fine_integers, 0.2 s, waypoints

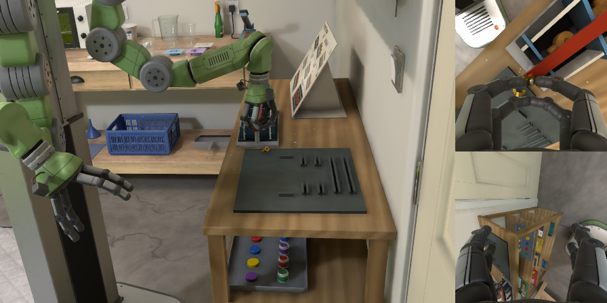R 335 -313 128, 56 22 -80, -73 -32 -60, 126, tips 18 -74 147, 18 74 147, -18 74 147, -18 -74 147. L 450 334 65, 0 0 -100, 40 92 0, 11, tips 20 13 130, 18 -14 131, -18 -5 132, -18 5 132. Base. Camera 937 -977 640, -38 82 -42, 92 39 -6
33464,-31312,12841,-21471,14152,-4977,12610,1842,-7384,14667,1842,7368,14672,-1842,7365,14673,-1842,-7365,14673,45003,33385,6531,6395,30747,-61,1097,1952,1314,12962,1842,-1383,13056,-1842,-545,13171,-1842,542,13159,0,0,0

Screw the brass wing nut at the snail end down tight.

33474,-31292,12857,-21477,14157,-4969,12610,1842,-7381,14669,1842,7362,14675,-1842,7362,14675,-1842,-7362,14675,44826,33291,6278,7719,30461,-47,34,1881,393,12371,1842,117,12150,-1842,1304,11870,-1842,-1308,11857,3,-3,1
